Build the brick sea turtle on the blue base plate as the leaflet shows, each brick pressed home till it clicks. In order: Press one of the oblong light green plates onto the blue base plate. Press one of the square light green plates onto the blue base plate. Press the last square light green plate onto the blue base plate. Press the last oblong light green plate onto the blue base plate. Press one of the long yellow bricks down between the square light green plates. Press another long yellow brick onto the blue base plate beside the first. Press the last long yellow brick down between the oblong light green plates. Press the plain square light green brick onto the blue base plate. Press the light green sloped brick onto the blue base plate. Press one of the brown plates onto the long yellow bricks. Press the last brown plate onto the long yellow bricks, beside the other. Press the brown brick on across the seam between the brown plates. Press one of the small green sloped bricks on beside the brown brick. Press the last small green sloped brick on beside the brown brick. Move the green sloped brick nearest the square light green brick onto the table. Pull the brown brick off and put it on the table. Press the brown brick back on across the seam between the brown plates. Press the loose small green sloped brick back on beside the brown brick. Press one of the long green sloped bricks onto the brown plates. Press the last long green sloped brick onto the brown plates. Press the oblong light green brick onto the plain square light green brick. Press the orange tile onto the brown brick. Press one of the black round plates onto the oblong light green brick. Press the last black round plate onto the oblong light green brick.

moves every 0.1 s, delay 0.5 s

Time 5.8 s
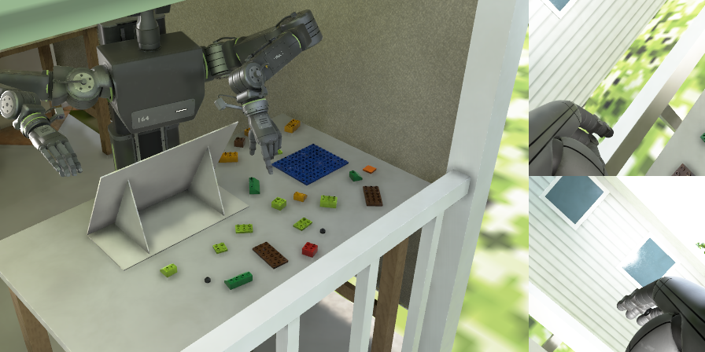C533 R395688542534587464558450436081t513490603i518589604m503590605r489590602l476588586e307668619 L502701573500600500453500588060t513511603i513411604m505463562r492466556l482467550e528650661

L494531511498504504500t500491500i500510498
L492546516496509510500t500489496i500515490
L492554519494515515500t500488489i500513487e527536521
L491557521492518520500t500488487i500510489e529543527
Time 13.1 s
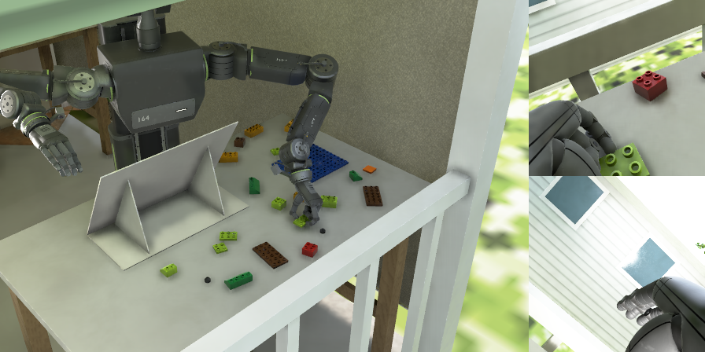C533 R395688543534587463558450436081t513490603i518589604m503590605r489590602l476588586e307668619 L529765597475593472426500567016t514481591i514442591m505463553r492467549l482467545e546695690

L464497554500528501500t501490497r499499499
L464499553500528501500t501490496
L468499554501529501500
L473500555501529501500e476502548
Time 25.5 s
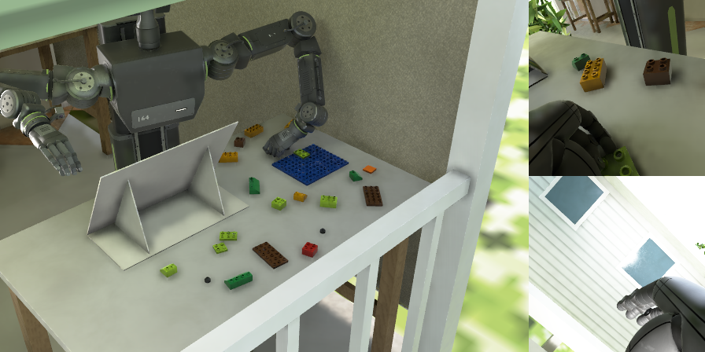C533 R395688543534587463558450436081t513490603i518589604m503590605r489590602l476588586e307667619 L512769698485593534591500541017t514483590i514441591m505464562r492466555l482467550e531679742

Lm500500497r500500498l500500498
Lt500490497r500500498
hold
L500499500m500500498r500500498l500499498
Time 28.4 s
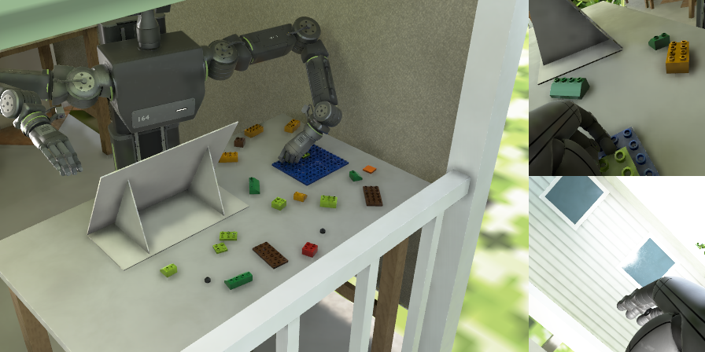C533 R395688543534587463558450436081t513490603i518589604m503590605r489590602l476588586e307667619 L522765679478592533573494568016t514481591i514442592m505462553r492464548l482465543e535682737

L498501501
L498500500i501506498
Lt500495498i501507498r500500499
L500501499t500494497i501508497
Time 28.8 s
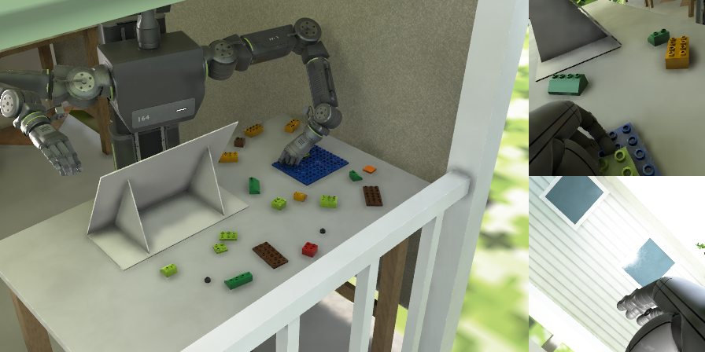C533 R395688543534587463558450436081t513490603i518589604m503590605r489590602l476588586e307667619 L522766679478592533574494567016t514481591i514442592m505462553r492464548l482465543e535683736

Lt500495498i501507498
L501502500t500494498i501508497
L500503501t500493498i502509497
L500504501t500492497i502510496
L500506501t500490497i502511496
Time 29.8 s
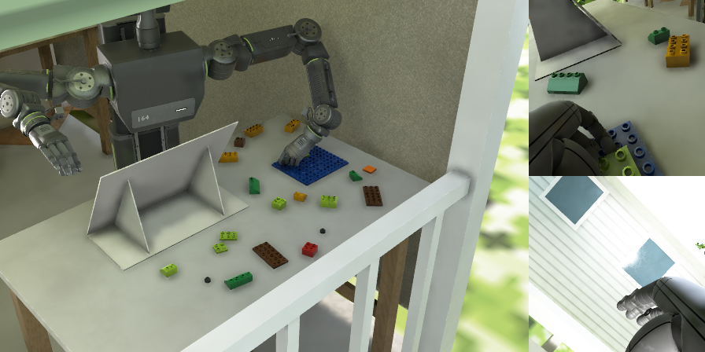C533 R395688543534587463558450436081t513490603i518589604m503590605r489590602l476588586e307667619 L522767679478592532574494567016t515481591i515442591m505462553r492464547l482465543e535683736

L500503501t499495498i500505499
L500500501t500500501i500501500
L499499500500500500500t500501500i500499500
Lt500502500i500498500
L499498500t500503500i500497500
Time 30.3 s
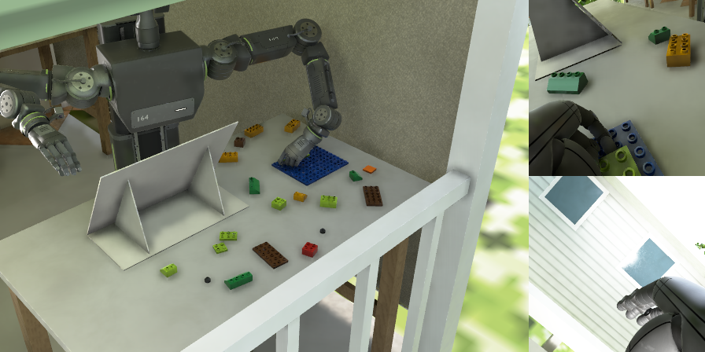C533 R394688543534587463558450436081t513490603i518589604m503590605r489590602l476588586e307667619 L522767679477592532573495568017t515482591i515442590m505462553r492464547l482465543e536683735

L500496501t500504500i500497500
L500490501499500500500t499503500
L500485501t499501500i499498501m500501504r500500503l500500502
L500487502498500501500t498500499i498498501m500500505r500501503l500502504
L500492502498500502500t499496499i499501501m500501509r500502508l501502507
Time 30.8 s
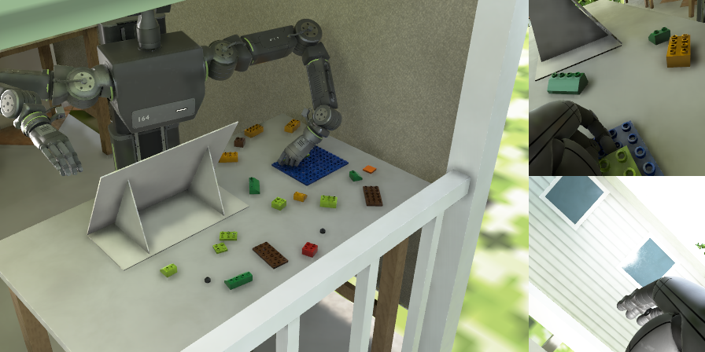C533 R395688543534587463558450436081t513490603i518589604m503590605r489590602l476588586e307668619 L522767678477592532574495568019t516483591i515441590m505462553r492464547l482465543e535683736

L501497502497500502500t500491499i500508501
L501500501497500502500t501488500i501510501
L500502501t500495500i500501500
L499503501t500498499i501502498m500500499r500500499l500500499
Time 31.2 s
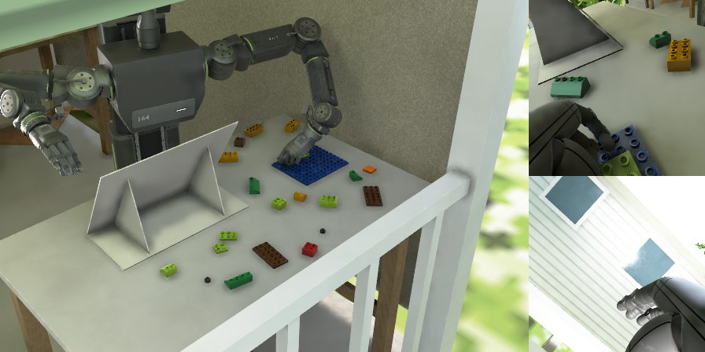C533 R395688543534587463558450436081t513490603i518589604m503590605r489590602l476588586e307667619 L522764678477592531574495568023t515486591i515438590m505463555r492464548l482465544e534682737

L499503501t499502500i500503500m500499500r500501500l500501500
L500503501t500499500r500500501l500501500
L500504500t500497500m500500501r500500501
L500505500t500498500i500501500l500499500
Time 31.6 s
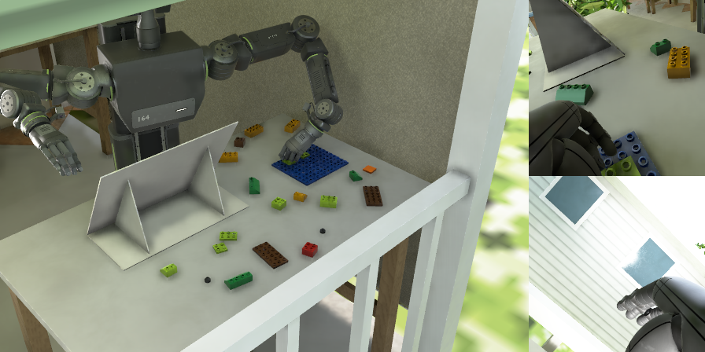C533 R395688543534587463558450436081t513490603i518589604m503590605r489590602l476588586e307667619 L523763679475593528574499568010t514477591i515445592m505464562r492466555l482467550e534681738

L500506501t501496499i501504498m500500499r500500499l500499499
L499506501t500499500i500499500m499500500r500500499l500499500
L499507501i500502500
L499508501t500496498i500504499m500500498r500500498l500500499
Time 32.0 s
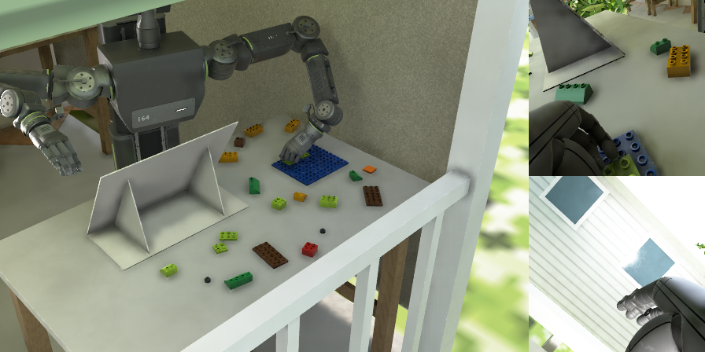C533 R395688543534587463558450436081t513490603i518589604m503590605r489590602l476588586e307667619 L522764679475593528574500568009t514477590i515447591m505463562r492467555l482468550e534682738

L500509501t501495498i501505499r500500497l501500498
L500509502m500500497
L500508502t500498500i500501501m500500497r500500498l501500498
Lt499499501i499499502r500500498l500500498
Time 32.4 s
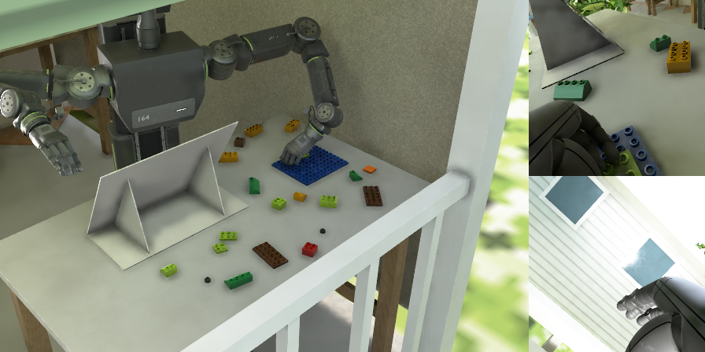C533 R395688543534587463558450436081t513490603i518589604m503590605r489590602l476588586e307667619 L522765679475593528574500568004t514474590i516450590m505463562r492466555l482467550e535682737

L500507503t499501502i499498503m500500497r500500498
L500507503t499502503i499497504r500499498l500500498
Li499496504l500499499
Lt499503503m500500501r500499500
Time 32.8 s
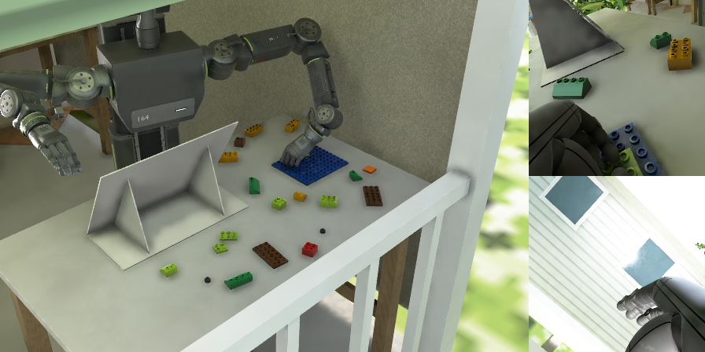C533 R394688543534587463558450436081t513490603i518589604m503590605r489590602l476588586e307667619 L522767678475593528574500568000t516471587i516453588m505463559r492466552l482467548e535683736

L500502502m500500502r500500502l500500501
L499498501i499495504
L499495501t499504503m500500502l500500501
L499492500t499504503i499494503m500501503r500500502l500500501
L496483495t499503502m500500504r500500503l500500501
L491474486t499503501i499497501l500500501e498500503
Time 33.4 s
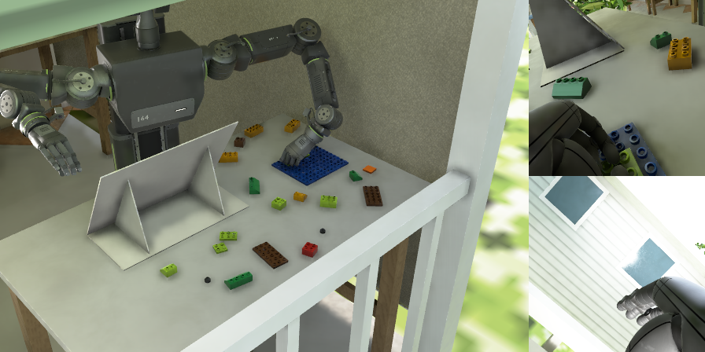C533 R394688543534587463558450436081t513490603i518589604m503590605r489590602l476588586e307667619 L522767678475593528574500568000t516470587i516453587m505463557r492465550l482466545e535683736

L481474470t499508501i499493500l500500501e504507494
L472481455t498512500i498488500r500500501l501501503
L466489445
L464493441l500500501
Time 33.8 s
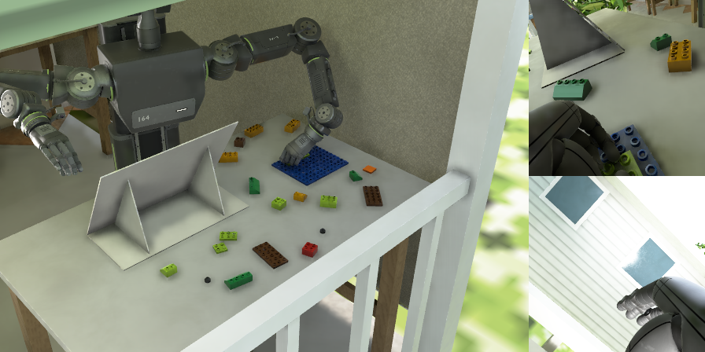C533 R395688543534587463558450436081t513490603i518589604m503590605r489590602l476588586e307668619 L522765678475593528574500568005t515474590i515447591m505464560r492466552l482466547e534682737

L463494440
L463495441
L463496441
L464498443
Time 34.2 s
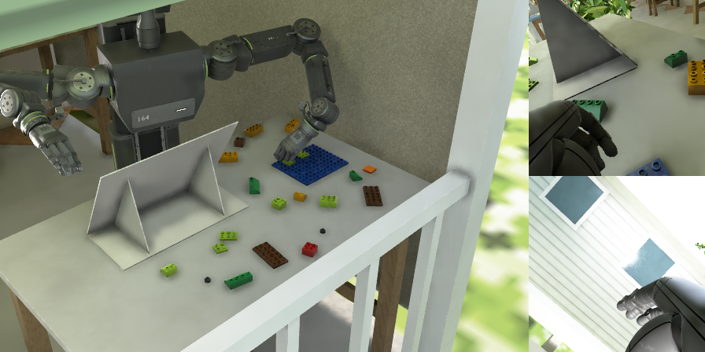C533 R395688543534587463558450436081t513490603i518589604m503590605r489590602l476588586e307668619 L517757669475593528574499567016t514481591i514440592m505464562r492466555l482467548e536684735

L471502452l501501501
L478506466
L488507482
L494504493
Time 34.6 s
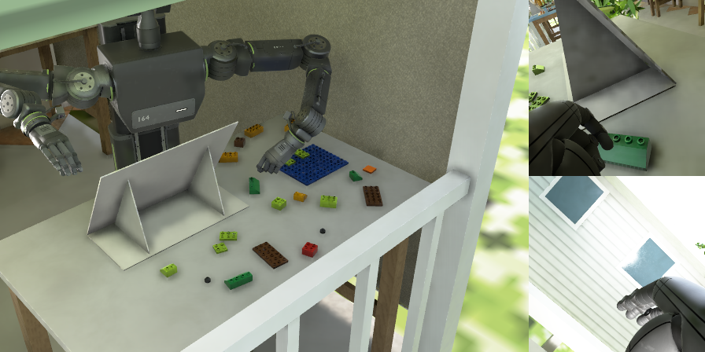C533 R395688543534587463558450436081t513490603i518589604m503590605r489590602l476588586e307668619 L503755645475593529574499567025t513487591i513434592m505463562r492466555l482467549e544694714

hold
hold
hold
B501500500
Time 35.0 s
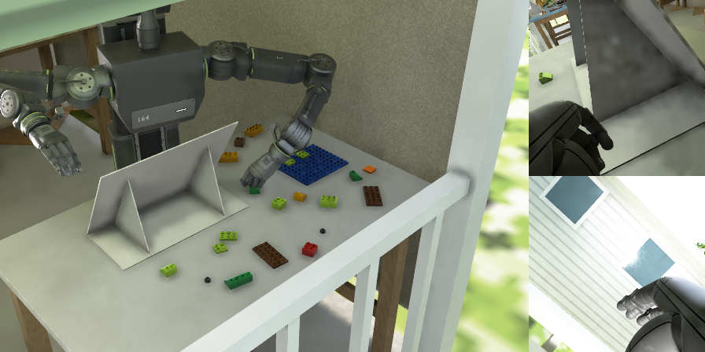C533 R395688543534587463558450436081t513490603i518589604m503590605r489590602l476588586e307667619 L493756629475593529574499567025t513487591i513434592m505463562r492466555l482468550e545700699

B508503503
B519507506
B527510509
B525509508
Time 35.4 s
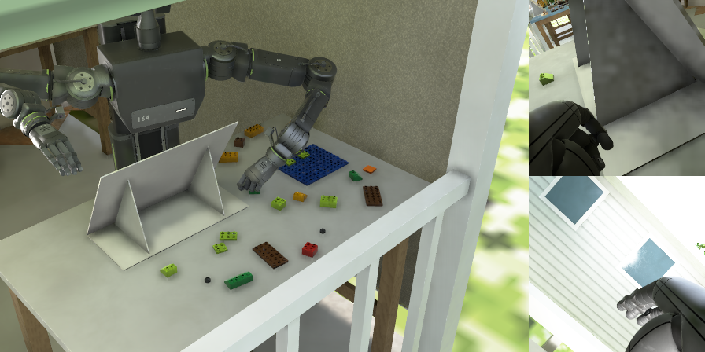C533 R395688543534587463558450436081t513490603i518589604m503590605r489590602l476588586e307667619 L492757628475593528574499568025t513487591i513434592m505463562r492466555l483468550e545701698

B514505504
hold
hold
hold
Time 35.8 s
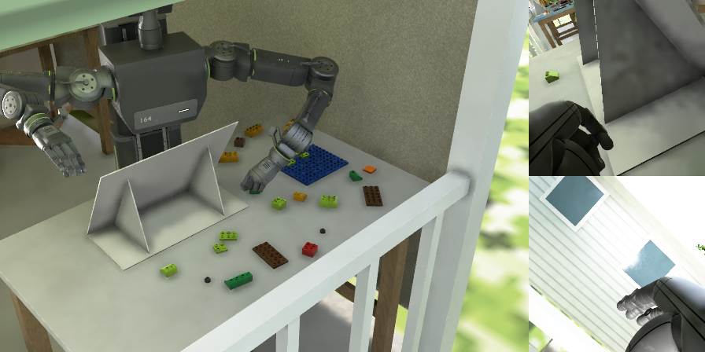C533 R401688538535586464559450437081t513490603i518589604m503590605r489590602l476588586e313668613 L498756625475593527573499569025t513487591i513434592m505463562r492466555l483468550e551701695

hold
hold
hold
hold
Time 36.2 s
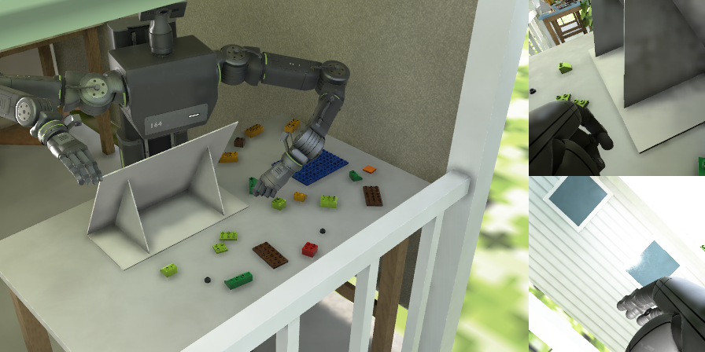C533 R406687536535586464560450437081t513490603i518589604m503590605r489590602l476588586e317667611 L502756623474593527572500569025t513487591i513434592m505463562r492466555l483468550e553700694

hold
hold
hold
hold
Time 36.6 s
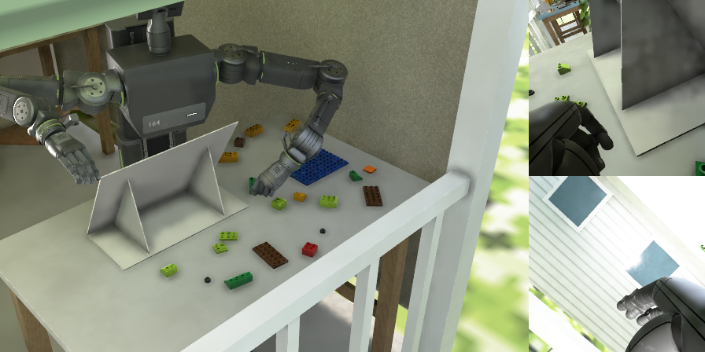C533 R406688534535587464560450437081t513490603i518589604m503590605r489590602l476588586e317668609 L502757622474593528572499569025t513487591i513434592m505463562r492466555l483468550e553701694

L496492492
L491486482500502500500
L482488465499504500500
L474496452499507500500
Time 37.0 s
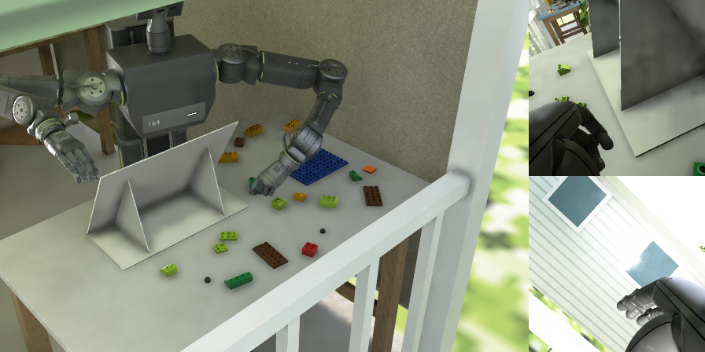C533 R406688535535587464560450437081t513490603i518589604m503590605r489590602l476588586e317667610 L502757622474593527572499569025t513487591i513434592m505463562r492466555l483468550e553701694

L468502444500510500500
L466505441500512500500e479513426
L465505441499513500500e472510426
L465506442499512500500e465509429
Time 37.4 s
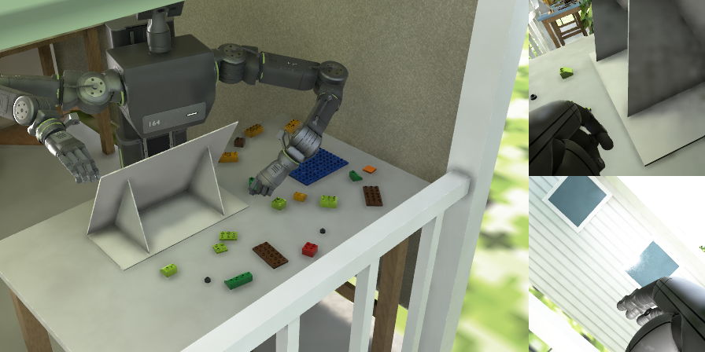C533 R406688535535587464560450437081t513490603i518589604m503590605r489590602l476588586e317667610 L499753617475593528574500568025t513487591i513434592m505463562r492466555l483468550e553701687

L465507442499512500500e458508432
L467509444499510500500
L473511455499508500500
L481512468498505499500
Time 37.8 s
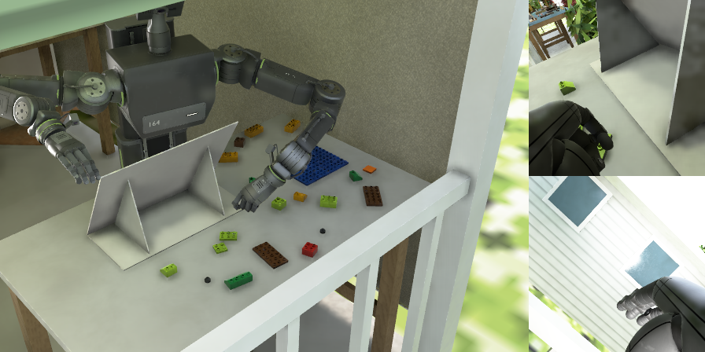C533 R406688535535587464560450437081t513490603i518589604m503590605r489590602l476588586e317667610 L489755599478592531581499559025t513487591i513434592m505463562r492466555l483468550e549706668

L490510484
hold
L500501500499500500500
hold
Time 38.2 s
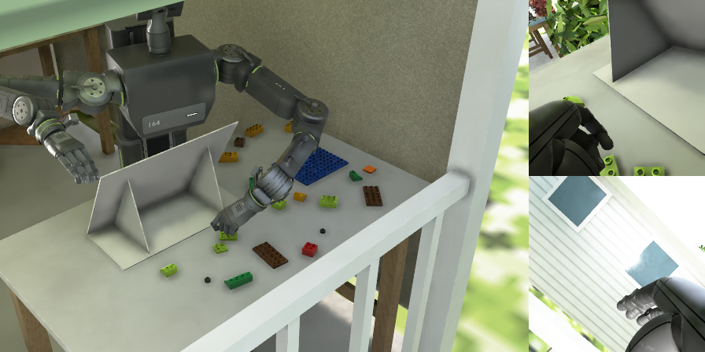C533 R406688535535587464560450437081t513490603i518589604m503590605r489590602l476588586e317667610 L477758576482592535589500546025t513487591i513434592m505463562r492466555l483468550e531709639

hold
L499514502500501500500
L498526503500503500500
L498528503
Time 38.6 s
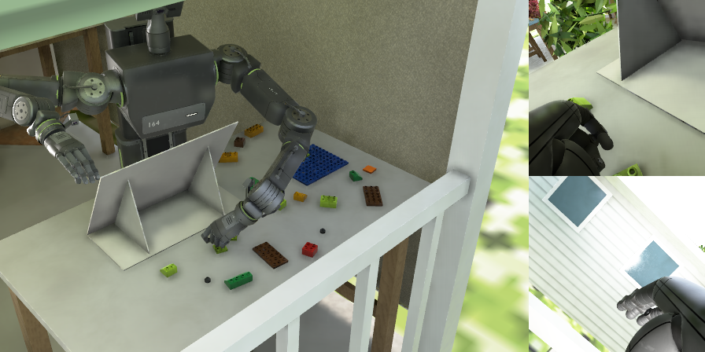C533 R406688535535587464560450437081t513490603i518589604m503590605r489590602l476588586e317667610 L474761572484593534590500544025t513487591i513434592m505463562r492466555l483468550e526710635

L499519502
L500509502
hold
hold
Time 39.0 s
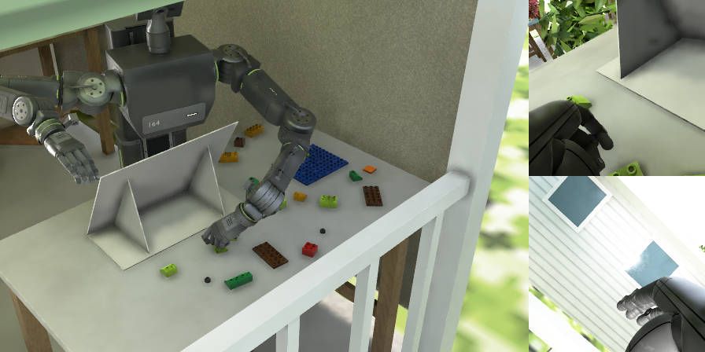C533 R406688535535587464560450437081t513490603i518589604m503590605r489590602l476588586e317667610 L474765572484593534591500542025t513487591i513434592m505463562r492466555l483468550e525713634

Lt500498500i500503500
Lt501496500i501505500
hold
Li501505500
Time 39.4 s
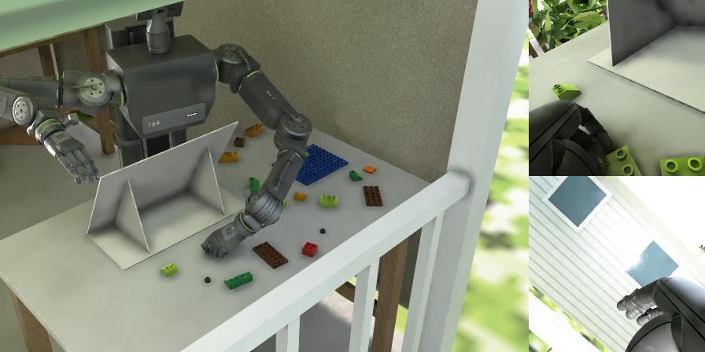C533 R406688535535587464560450437081t513490603i518589604m503590605r489590602l476588586e317667610 L473769572485593534591500541025t513487590i513434591m505463562r492466555l483468550e523715634

Li500505500
L501501502t500498500i500505500
Lt500498500i500499500
Lt499499500i500502500
Lt500495499i501506498m500500498r500500498l500500498
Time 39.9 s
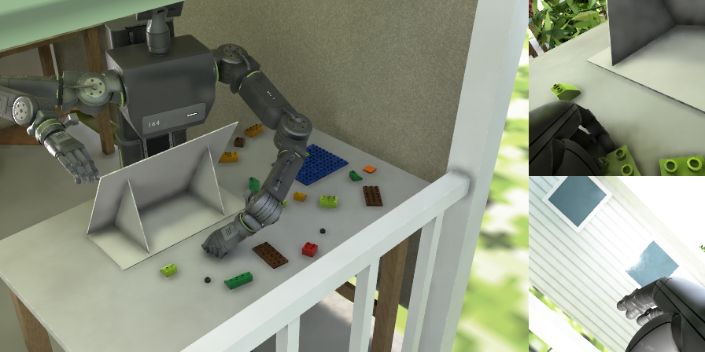C533 R406688535535587464560450437081t513490603i518589604m503590605r489590602l476588586e317668610 L473769572485593534591500541020t514484590i514438591m505463562r492466555l483468550e523715634

Lt500492498i502510496m500500497
Lt500491498i502510496r500500497
Lt500490498i502511496m500500497l501500498
Lr500500498
Lm500500497r500500498l501500498
